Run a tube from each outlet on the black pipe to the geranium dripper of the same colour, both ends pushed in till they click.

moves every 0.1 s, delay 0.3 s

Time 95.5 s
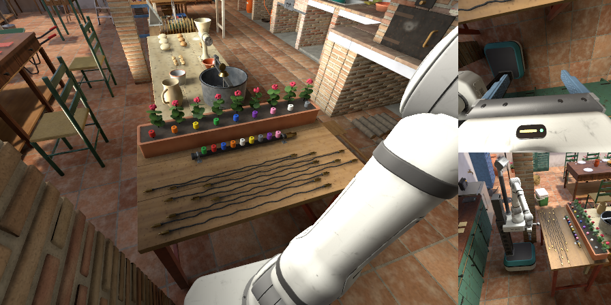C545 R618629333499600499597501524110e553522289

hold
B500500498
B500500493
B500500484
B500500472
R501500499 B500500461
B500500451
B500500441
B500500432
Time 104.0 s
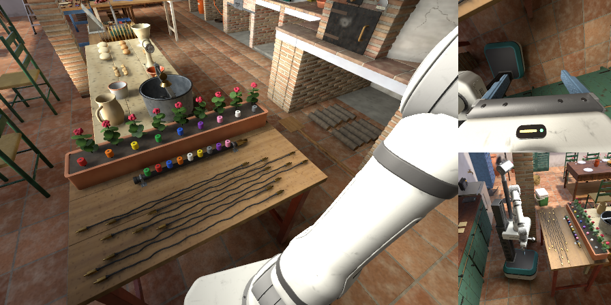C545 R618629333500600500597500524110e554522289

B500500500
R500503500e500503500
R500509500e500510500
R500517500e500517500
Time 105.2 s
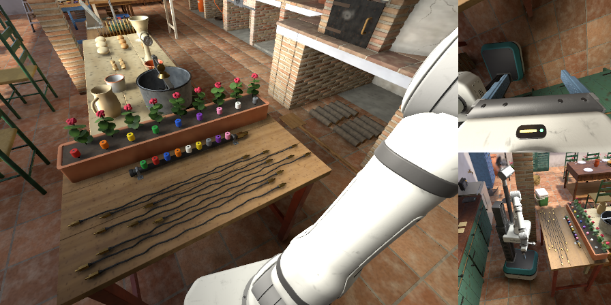C545 R618631333500600500597500524110e554521289

R500517500e498520499
R500510500e497516498
hold
hold
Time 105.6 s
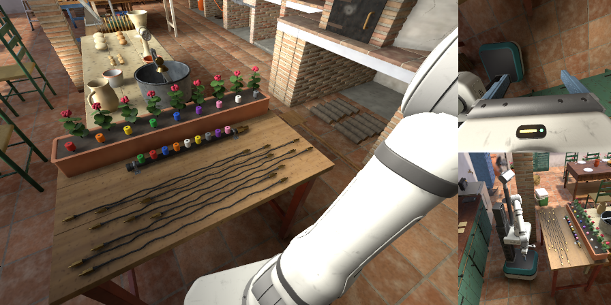C545 R618631333500600500597501524110e554521289

hold
hold
hold
R492500506500499500460
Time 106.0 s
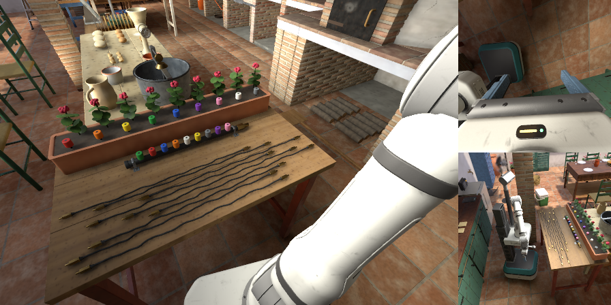C545 R618629333500600500597500524110e553522289

R482500514499498499460
R470500523498493495460
R462500530497487492460
R456498534495482489460
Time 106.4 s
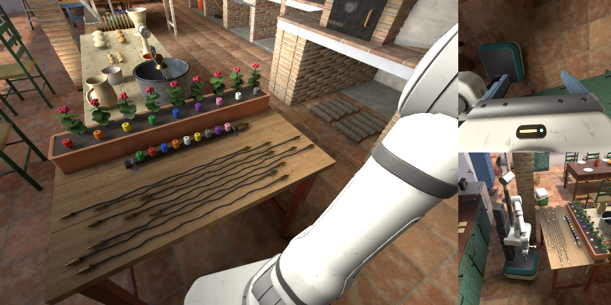C545 R616629335500600500597500525109e553521289

R454498536494479488460
R454499537495478488464
R454500536495478488500
R454499536494478487500
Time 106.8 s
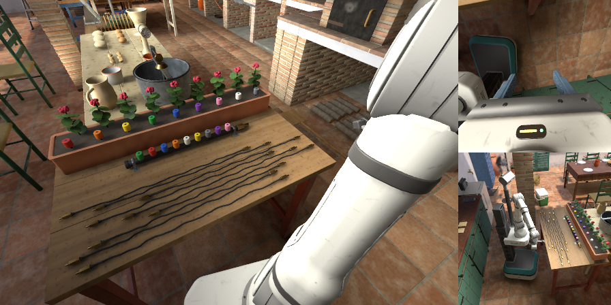C545 R600629347514599495589490544073e544520290

R454499536494478487500
R454499536494478487500
R454499536495478488500
R454499537495478488500
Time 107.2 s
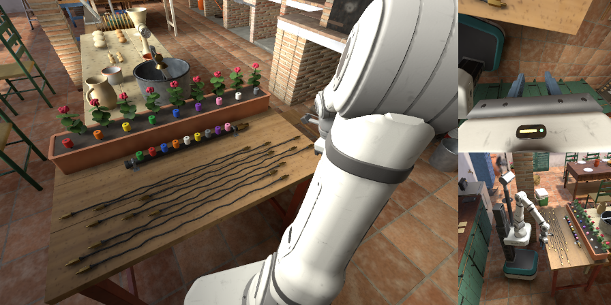C545 R581628362534594494567480571042e537520293

R454500537494478487500
R454500536494478487500
R454499536494478487500
R455499536495478488500
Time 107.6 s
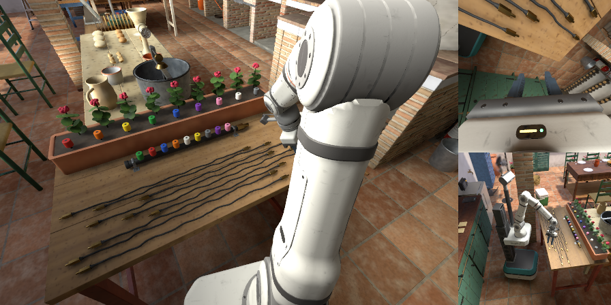C545 R561627378552585501536477590042e530521302

R454501536495479488500
R454504536494479487500
R454508536494478487500
R456515535494477487500
